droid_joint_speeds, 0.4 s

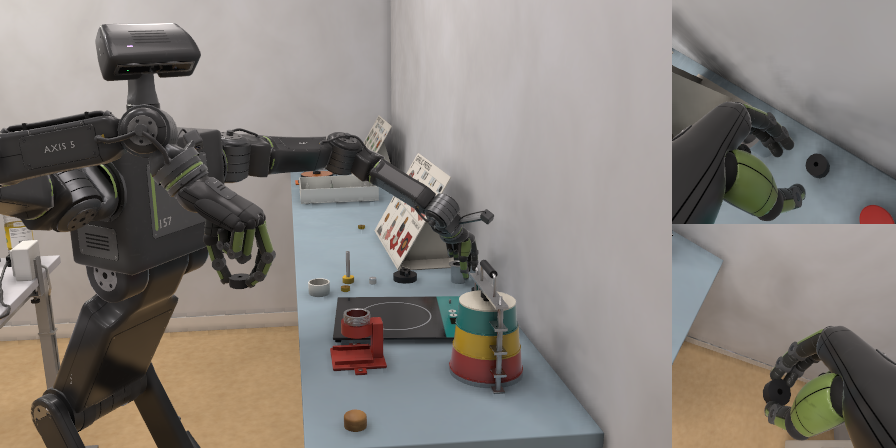R joints 136 66 -120 105 99 -62 17, 488 -299 350, 1 -1 -100, 94 35 1, 21, tips 15 27 124, 25 63 126, 6 64 126, -11 43 56, -22 42 51. L joints 79 71 -104 73 -131 74 -61, 452 644 65, 11 10 -99, 15 -99 -8, 37, tips 15 -21 124, 24 -73 125, 6 -74 126, -10 -40 66, -22 -39 59. Torso joints 459. Base. Camera 1086 -1016 664, -51 82 -26, 85 52 -3

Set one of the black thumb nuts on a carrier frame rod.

[0.00, 0.00, 0.00, 0.00, 0.00, 0.00, 0.00, 0.93, 0.000, 0.000, 0.000, 0.000, 0.000, 0.000, 0.000, 0.000, 0.000, 0.000, 0.000, 0.000, 0.000, 0.000, 0.000, -0.20, -0.26, -0.01, -0.46, 0.07, -0.26, -0.03, 0.61, 0.000, 0.000, 0.000, 0.000, 0.000, 0.000, 0.000, 0.000, 0.000, 0.000, 0.000, 0.000, 0.000, 0.000, 0.000, 0.000, 0.000, 0.000, 0.000]
